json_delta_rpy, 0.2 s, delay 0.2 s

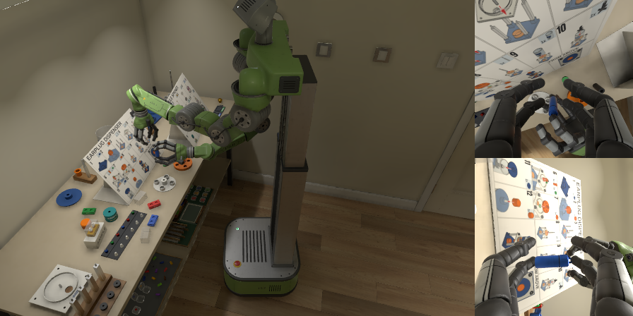R 535 -64 135, 99 9 4, -4 -3 100, 55, tips 18 -36 146, 18 35 147, -18 36 146, -18 -36 147. L 586 -119 180, 0 0 -100, -64 -77 0, 28, tips 18 22 147, 18 -22 146, -18 -22 146, -18 22 146. Base. Camera 116 1186 1150, 1 -77 -64, -100 -1 -1

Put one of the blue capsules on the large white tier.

{"right": {"grip": 0.44, "ring": {"ring_x": 0.0, "ring_y": 0.0, "ring_z": -1.0}}, "left": {"position": {"x": -7.5, "y": 6.5, "z": -5.3}, "grip": 0.23}}
